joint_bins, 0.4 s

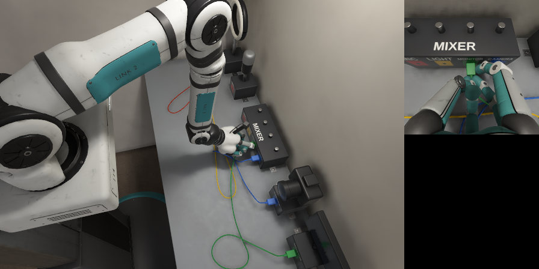R joints -25 79 107 23 -52 147, 555 147 51, 72 0 -70, -56 -59 -58, 14, tips 0 16 124, 24 -8 146, 5 6 147, 13 -17 91, -9 -1 147. Torso joints 956. Base. Camera 291 -268 936, 11 49 -87, 97 -23 0

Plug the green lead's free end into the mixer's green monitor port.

129 128 126 127 130 127 23 128 128 128 128 128 128 129 135 131 128 128 128 119 131 132 128 128 128 128
